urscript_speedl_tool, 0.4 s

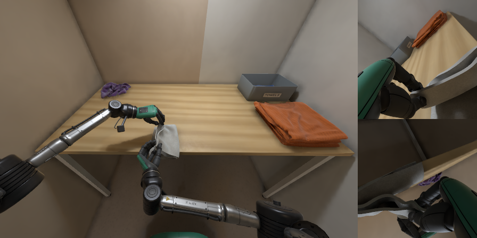R -89 439 315, 32 -10 94, -80 51 32, 1, tips 18 44 124, 22 60 128, 4 61 123, -13 52 122, -28 54 109. L -95 432 452, 44 87 23, -87 47 -12, 1, tips 15 -38 124, 21 -54 127, 8 -54 127, -13 -47 122, -27 -49 109. Base. Head 0 34. Camera 503, 0 67 75, 100 0 0

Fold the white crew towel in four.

speedl(in_tool([0.002, 0.009, -0.005, 0.00, -0.01, -0.03]), a=5) # right
rq_move(255) # right
set_thumb([0.000, 0.000, 0.000]) # right
set_index([0.000, 0.000, 0.000]) # right
set_middle([0.000, 0.000, 0.000]) # right
set_ring([0.000, 0.000, 0.000]) # right
set_little([0.000, 0.000, 0.000]) # right
speedl(in_tool([0.001, 0.007, 0.002, 0.02, 0.00, 0.00]), a=5) # left
rq_move(255) # left
set_thumb([0.000, 0.000, 0.000]) # left
set_index([0.000, 0.000, 0.000]) # left
set_middle([0.000, 0.000, 0.000]) # left
set_ring([0.000, 0.000, 0.000]) # left
set_little([0.000, 0.000, 0.000]) # left
set_base([0.000, 0.000, 0.000])
set_head([0.00, 0.00])
